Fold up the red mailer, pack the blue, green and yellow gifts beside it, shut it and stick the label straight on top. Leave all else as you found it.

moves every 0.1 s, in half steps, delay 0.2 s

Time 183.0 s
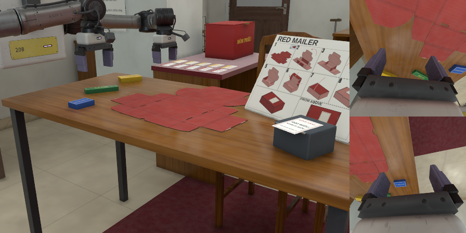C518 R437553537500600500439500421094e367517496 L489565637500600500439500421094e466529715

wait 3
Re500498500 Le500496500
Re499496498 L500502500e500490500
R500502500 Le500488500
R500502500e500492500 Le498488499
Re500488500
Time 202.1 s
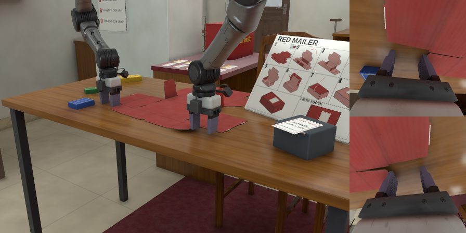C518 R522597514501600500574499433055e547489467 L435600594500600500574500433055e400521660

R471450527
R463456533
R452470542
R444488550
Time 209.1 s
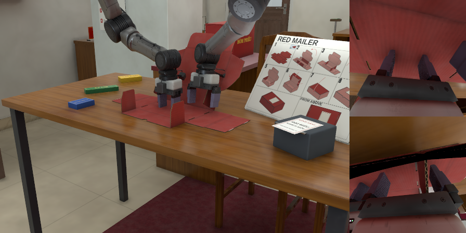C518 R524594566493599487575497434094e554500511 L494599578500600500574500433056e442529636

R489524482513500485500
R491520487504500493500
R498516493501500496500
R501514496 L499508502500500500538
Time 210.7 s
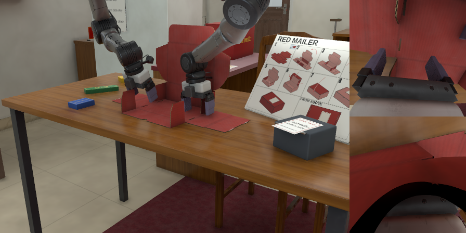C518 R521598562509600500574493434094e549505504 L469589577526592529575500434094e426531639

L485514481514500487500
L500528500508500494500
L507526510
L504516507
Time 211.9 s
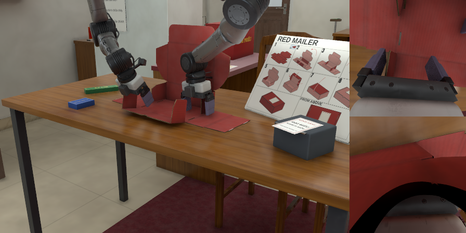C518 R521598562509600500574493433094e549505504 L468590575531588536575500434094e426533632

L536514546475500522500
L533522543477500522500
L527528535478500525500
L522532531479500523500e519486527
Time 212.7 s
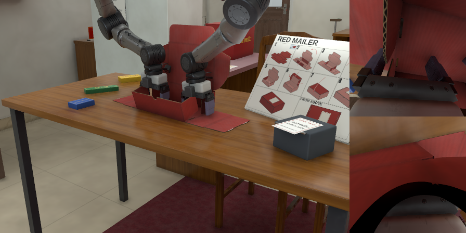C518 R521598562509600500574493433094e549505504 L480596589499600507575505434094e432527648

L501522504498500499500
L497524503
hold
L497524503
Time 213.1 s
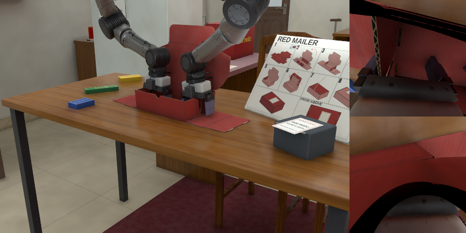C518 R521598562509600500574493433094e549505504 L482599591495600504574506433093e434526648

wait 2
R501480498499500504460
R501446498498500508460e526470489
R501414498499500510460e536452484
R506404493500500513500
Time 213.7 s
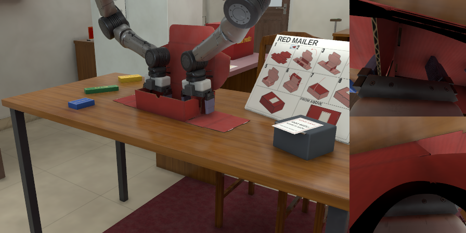C518 R521597562508600500574494433094e550504503 L482599591496600503574505433093e434527648

R527420472500500508460
R553446449499500504460
R566478432499500502460
R570504425499500502464e506454431
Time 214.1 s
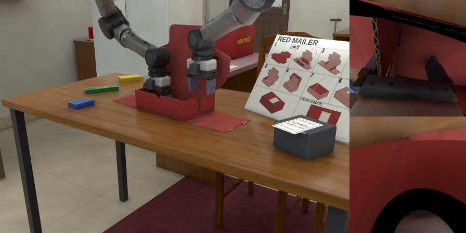C518 R525578558501600500574499433065e557493497 L482599591496600503574505433093e434527648

R569520422e499462439
R567528422e494468444
R565530421e491474452
R565532421e492478458
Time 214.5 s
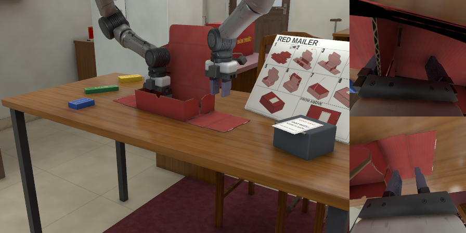C518 R540579542500600500574500433029e558483482 L482599591496600503574505433093e433527648

R563536427e493486469
R555544435e494496484
R533556460
R513562483
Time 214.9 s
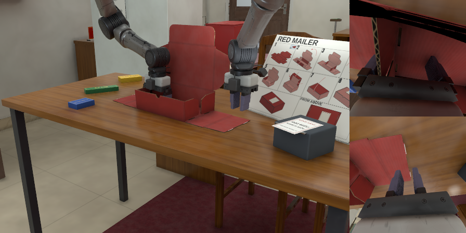C518 R554586527500600500574500433024e557479473 L482599591496600503574505433093e434527648

R500556500
R498540501
R493520504
R489506509
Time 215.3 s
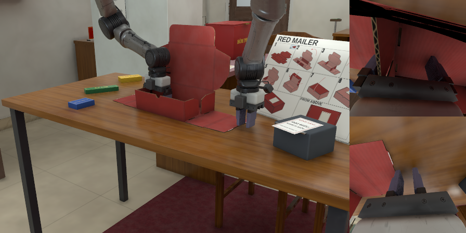C518 R557598523500600500574500433024e556484476 L482599591496600503574505433093e434527648

R491498508
R494494505502500501500
R492484506505500504500
R491474508507500506500
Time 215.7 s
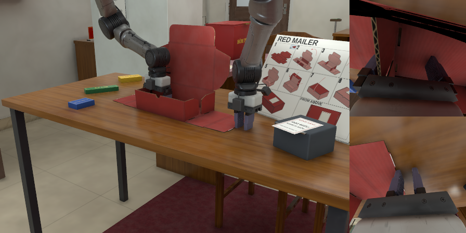C518 R556600524500600499574499433023e555486478 L482599591496600503574505433093e434527648

R488464511513500514500
R483460516519500520500
R475460522521500521500e508468486
R469464528521500521540e507476492
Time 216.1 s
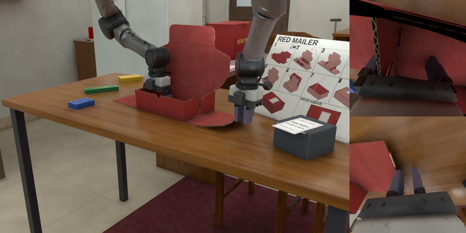C518 R555594525494600505574508433023e556483475 L482599591496600503574505433093e433527648

R466474532519500520500
R466486532517500520500
R469500528513500514500
R474516524508500509500
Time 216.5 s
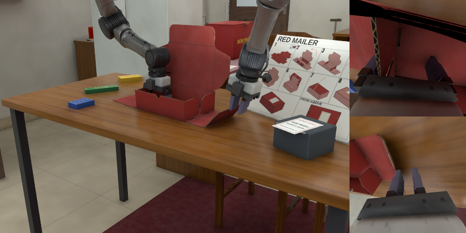C518 R550587529481597517571525435023e557477472 L482599591496600503574505433093e433526648

R484524512
R493522504
R490496505499500498500
R485464510497500497500
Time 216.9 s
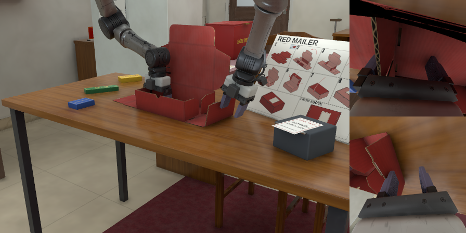C518 R546589533475594523569534437050e556480474 L482599591496600503574505433093e434526648

R470446524492500493500
R455446539489498488500
R444454550486498483500
R438466555483500480500
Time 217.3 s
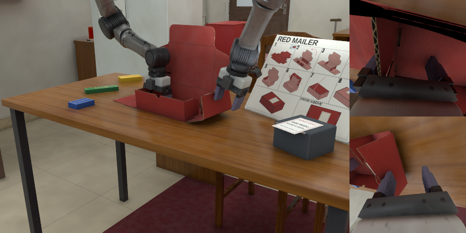C518 R541582537478596519571529435062e557478473 L482599591496600503574505433093e434526648

R438484555483500480500e507540560
R444498550484500483500e506546573
R452514544486500485500
R458524536487500486500
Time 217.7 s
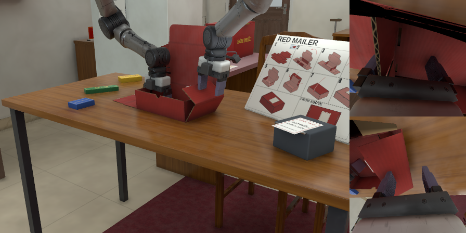C518 R529576549492599508574511433063e558483480 L482599591496600504574505433093e434526648

R472534523492500491500
R484542512495500496460
R498546499495500496460
R504548493492500491460
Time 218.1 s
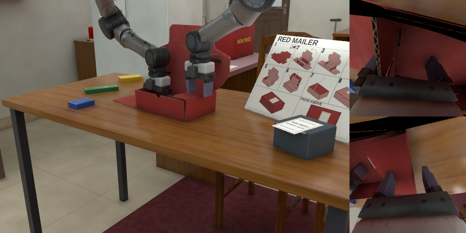C518 R521581556500600500574500432063e556493493 L482599591496600504574505433093e434527648

R509546490491500489460
R507544490490500491460e490520526
R507534490493500494468
R509526490
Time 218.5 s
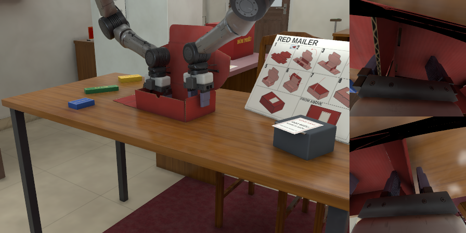C518 R522591555506600495573492433036e553499498 L482599591496600503574505433093e434527648

hold
hold
R499504498
R499500498
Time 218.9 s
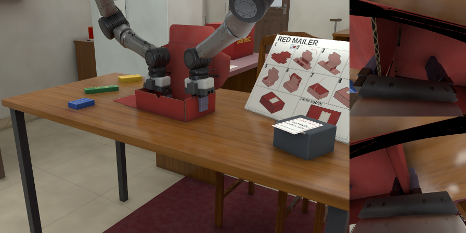C518 R523594554507600494574491433013e553500500 L482599591496600503574505433093e434527648

R499498498497500497495
R499496498
hold
hold
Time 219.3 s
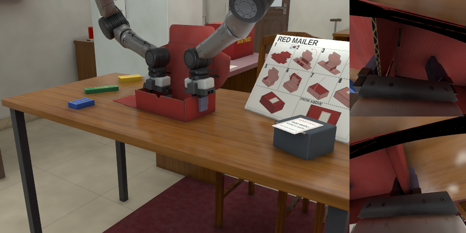C518 R523594554506600494574491433013e553500499 L482599591496600503574505433093e434527648

R499498498497500497504
hold
hold
hold
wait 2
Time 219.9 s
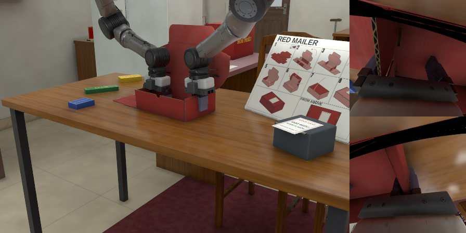C518 R523594554506600495574492433012e553500499 L482599591496600503574505433093e433527648

hold
R501510498
R499522498
R499526498
R499528498
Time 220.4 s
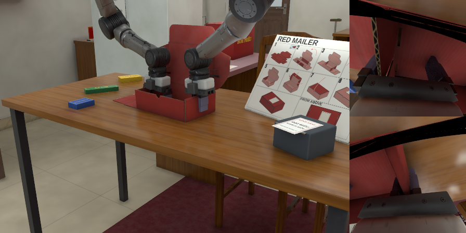C518 R523594554506600495574492433013e553500499 L482599591496600503574505433093e434527648

R499526498
R499524498495500494514
hold
R499522498
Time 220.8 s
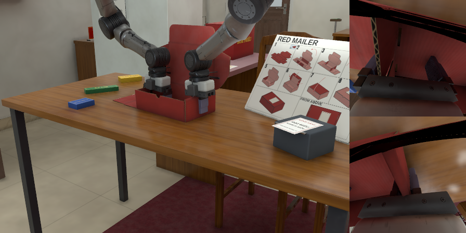C518 R523596554506600495574492433013e552501499 L482599591496600503574505433093e433526648

hold
hold
hold
hold
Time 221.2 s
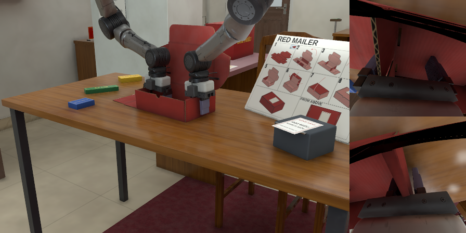C518 R523597554507600494573491433027e552502500 L482599591496600503574505433093e434527648

R498518499
R498520499
R498522499
R498526499
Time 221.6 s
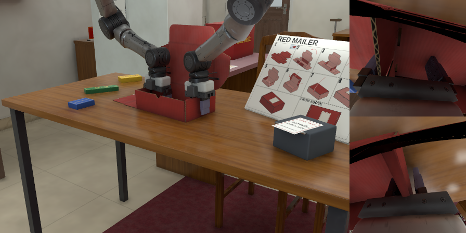C518 R523597554507599493573490433027e551502500 L482599591496600503574505433093e433527648

hold
hold
R496524499
R496522499
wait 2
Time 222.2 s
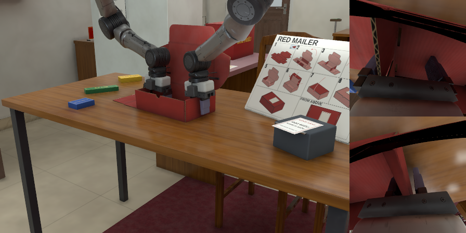C518 R523597554508599494573490433027e551502500 L482599591496600503574505433093e433527648

R496522499 L495490503499498498460
L497456503497500497460e496490522
L498418501497500495460e499482531
L494402505497500495460e496480536
L472416523497500497460e476476547
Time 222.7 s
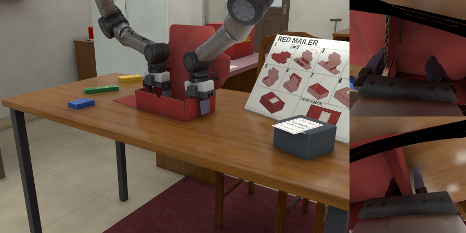C518 R523597554508599493573490433027e551502500 L482595591497600502574504433092e433526651

L447438547498500499460e453472559
R496522499 L427472564498500499460e433468564
L421500571500500500468e423464563
L418518574
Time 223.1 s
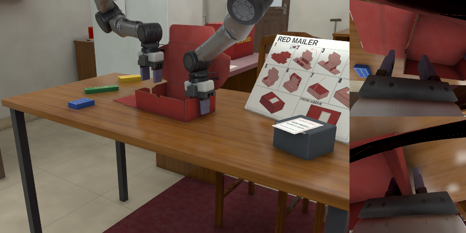C518 R523597554508599493573490433027e551502500 L475576597500600500574500433052e428521661

L420528572
L420532572
L421532571
L426536568e440454534
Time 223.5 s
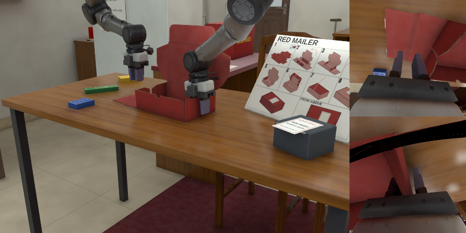C518 R523597554508599493573490433027e551502500 L460579611500600500574500433024e411513673

L434546560e455462524
L457558539
L478564517
L495556503
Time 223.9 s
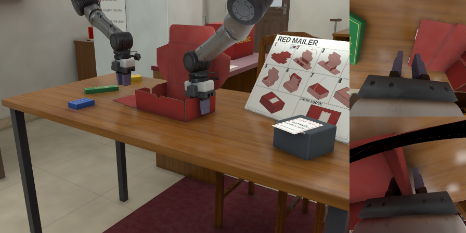C518 R523597554508599493573490433027e551502500 L445587625500600500574500433024e397503680

L501540498
L506522495
L507506490
L506498493
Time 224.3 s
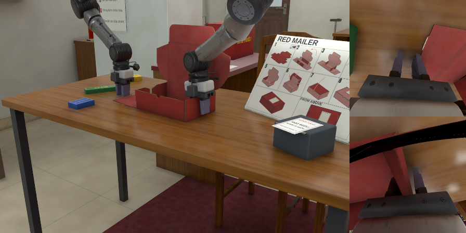C518 R523597554508599493573490433027e551502500 L443600626500600500574500433024e397507676

L504494493498500499500
L506484493495500496500
L507472492492500491500
L512462487487500486500
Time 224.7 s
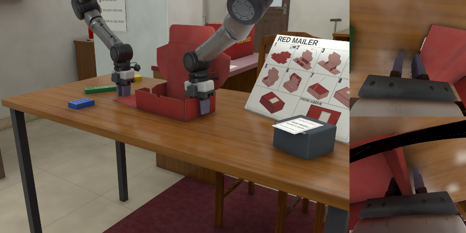C518 R523597554508599493573490433027e551502500 L444599626500600501574501433022e398508675

L516458482483500480500
L523460478480500477500e486476519
L527464472477500479540
L532472470479500479500
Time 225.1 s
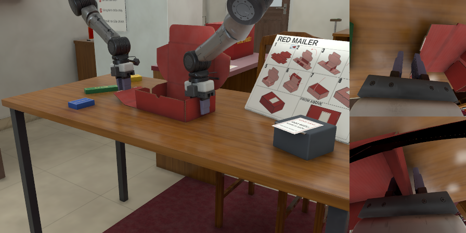C518 R523597554508599494573490433027e551502500 L446592624510599492573487433022e394504678

L532482468483500480500
L526498474489500486500
L518510482493500494500
L509522492
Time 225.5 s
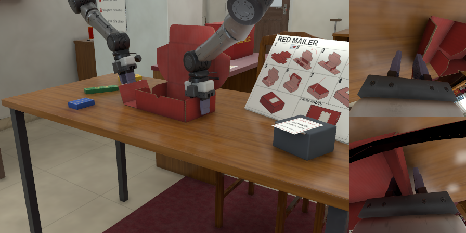C518 R523597554508599494573490433027e551502500 L452587619522595480570470436030e393501680

L503522497
L504496495
L510464488503500503500
L526448474508500509500
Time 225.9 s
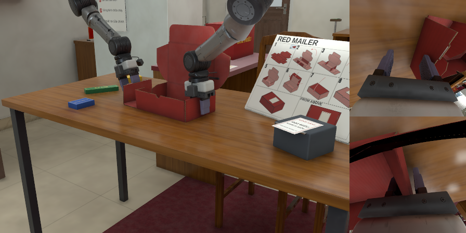C518 R523597554508599493573490433027e551502500 L454590616525594477569466437062e394504678

L543444461511500514500e556528487
L555452449516500517500e581544474
L558464446520500518500e595552459
L558480446517500520500e599552448
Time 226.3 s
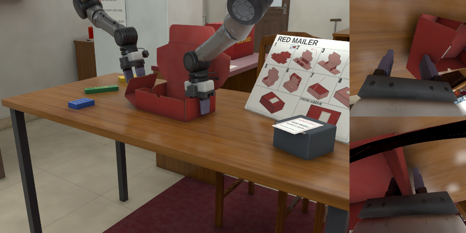C518 R523597554508599493573490433027e551502500 L461579610518597483572475435062e400507677

L555496449515500519500e594546442
L547512455516500517500e582540441
L538524463515500513500e568530445
L524534476508500509500
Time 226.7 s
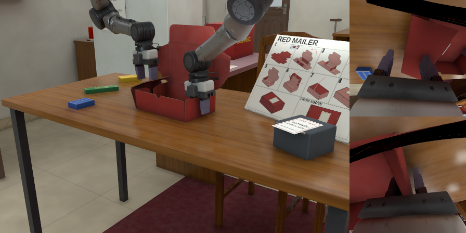C518 R523597554508599493573490433027e551502500 L474576598505600495574493433062e420517667

L512540489503500505460
L498546499505500506460
L492548506508500509460
L487548509509500511500
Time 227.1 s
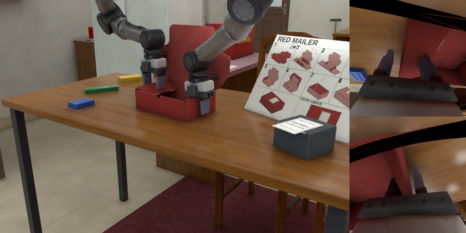C518 R523597554508599493573489433027e551502500 L479582594500600500574500433062e430522658

L489544509510500509460
L487534509507500506460
L490522507501500502465
L489514509
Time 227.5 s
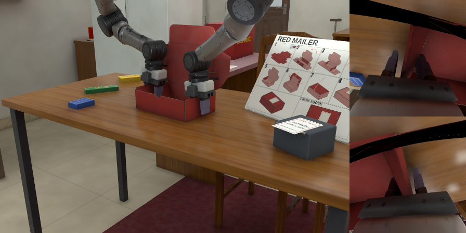C518 R523597554508599493573490433027e551502500 L478593595493600507574509433039e431524654

hold
L495500503
L498494501
L498492501
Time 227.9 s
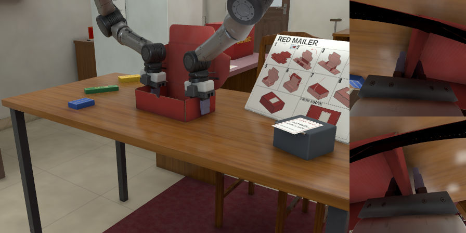C518 R523597554508599493573490433027e551502500 L477595596494600506574508433014e430525653

L498494501
L498496501505500504495
hold
L498498501503500503504
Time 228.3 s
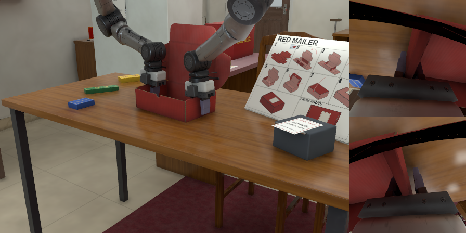C518 R523597554508599493573490433027e551502500 L477594596494600505574508433012e430524654

hold
hold
hold
hold
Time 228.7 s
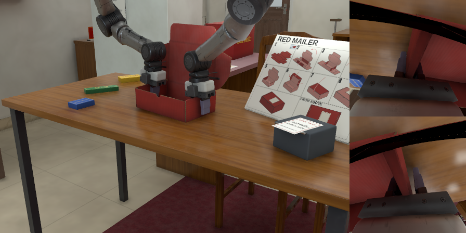C518 R523597554508599494573490433027e551502500 L477594596494600506574508433012e430524654

hold
hold
hold
L498512499e512502495
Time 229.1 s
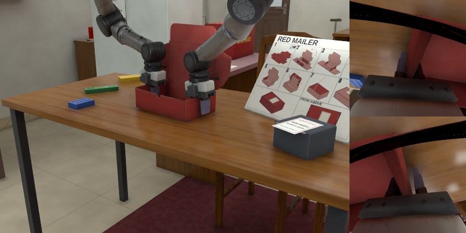C518 R523597554508599494573490433027e551502500 L477594596494600506574508433011e430524654

L498522501e513504491
L498524499
L498526499
L498526499
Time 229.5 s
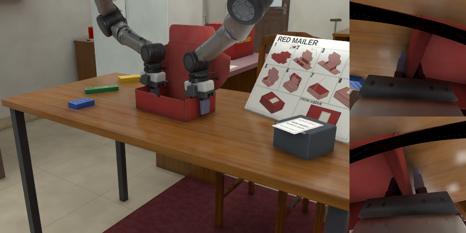C518 R523597554508599494573490433027e551502500 L477595596494600505574508433012e430524654

L498524499505500506514
hold
hold
hold
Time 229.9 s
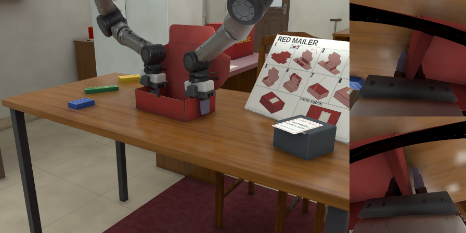C518 R523597554508600494573490433027e551502500 L477596596494600505574508433012e430525654

hold
hold
hold
L498520499
